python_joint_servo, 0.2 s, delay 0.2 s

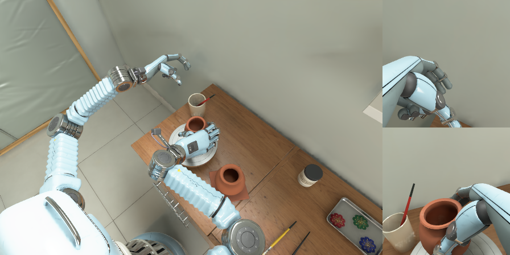R joints 92 26 -63 112 29 -96 140, 567 158 997, 22 70 -68, 92 -38 -9, 97, tips 16 33 126, 25 144 126, 7 147 127, -12 142 123, -28 138 106. L joints 40 77 -3 98 65 -51 80, 676 348 1078, 40 -71 -58, -87 -49 0, 70, tips 16 -45 128, 26 -132 128, 7 -132 127, -9 -63 71, -21 -60 63. Torso joints 285. Camera 315 -188 1720, 29 43 -85, 75 -66 -8
right.servo_j([1.600, 0.461, -1.093, 1.954, 0.504, -1.672, 2.439])
right.gripper.move(0.097)
right.move_thumb(0.016, 0.033, 0.126)
right.move_index(0.025, 0.144, 0.126)
right.move_middle(0.007, 0.147, 0.127)
right.move_ring(-0.012, 0.142, 0.123)
right.move_little(-0.028, 0.138, 0.106)
left.servo_j([0.701, 1.342, -0.051, 1.715, 1.129, -0.895, 1.399])
left.gripper.move(0.070)
left.move_thumb(0.016, -0.045, 0.128)
left.move_index(0.026, -0.132, 0.128)
left.move_middle(0.007, -0.132, 0.127)
left.move_ring(-0.009, -0.063, 0.071)
left.move_little(-0.021, -0.060, 0.063)
torso.move(0.285)

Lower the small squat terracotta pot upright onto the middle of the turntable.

right.servo_j([1.591, 0.457, -1.091, 2.012, 0.510, -1.694, 2.444])
right.gripper.move(0.082)
right.move_thumb(0.016, 0.053, 0.128)
right.move_index(0.024, 0.124, 0.129)
right.move_middle(0.007, 0.133, 0.128)
right.move_ring(-0.011, 0.137, 0.123)
right.move_little(-0.027, 0.138, 0.106)
left.servo_j([0.698, 1.339, -0.052, 1.717, 1.125, -0.893, 1.401])
left.gripper.move(0.071)
left.move_ring(-0.010, -0.063, 0.071)
left.move_little(-0.020, -0.060, 0.062)
torso.move(0.287)
